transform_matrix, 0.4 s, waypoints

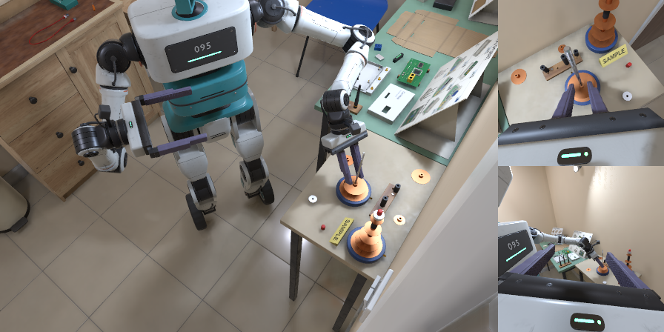R 368 -91 395, 3 100 -7, 97 -5 -24, 128. L 523 319 74, 51 8 -86, 16 -99 0, 32. Base. Camera 1034 -142 1074, -56 14 -82, 36 93 -8
right matrix: 0.244 0.969 0.029 0.368 0.061 -0.045 0.997 -0.091 0.968 -0.241 -0.070 0.395; gripper: 0.128
left matrix: 0.847 0.162 0.506 0.523 0.138 -0.987 0.084 0.319 0.513 -0.001 -0.859 0.074; gripper: 0.032
base: 0.000 0.000 0.000

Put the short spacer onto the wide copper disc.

right matrix: 0.243 0.970 0.031 0.368 0.060 -0.047 0.997 -0.091 0.968 -0.240 -0.070 0.396
left matrix: 0.847 -0.040 0.530 0.487 -0.030 -0.999 -0.027 0.357 0.531 0.007 -0.847 0.118; gripper: 0.035
